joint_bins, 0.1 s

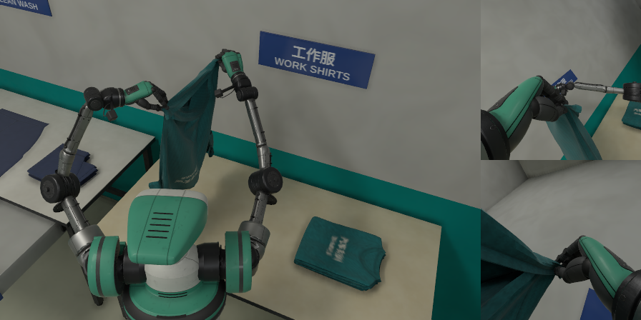R joints 110 22 -52 45 78 -22 -9, 734 -157 1571, 88 38 -29, 27 12 96, 0, tips 14 37 125, 22 53 126, 2 50 127, -13 48 122, -28 49 109. L joints 123 36 -50 79 117 -67 -1, 397 28 1571, 26 -62 -74, -28 68 -68, 0, tips 14 -39 125, 22 -51 126, 5 -49 125, -12 -47 122, -28 -49 110. Torso joints 303. Base. Camera -776 -151 2336, 76 -5 -65, -5 -100 2

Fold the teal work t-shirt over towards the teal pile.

128 125 129 125 131 127 123 0 128 128 128 128 128 128 128 128 128 128 128 128 128 128 128 127 129 128 127 128 125 126 0 128 128 128 128 128 128 128 128 128 128 128 128 128 128 128 128 128 128 128
